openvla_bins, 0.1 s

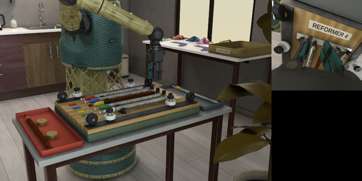R 105 -78 1632, 0 96 30, 54 25 -80, 36. Base. Camera 556, -1 -96 -29

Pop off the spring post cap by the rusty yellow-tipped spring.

133 130 119 128 128 128 82 128 128 128
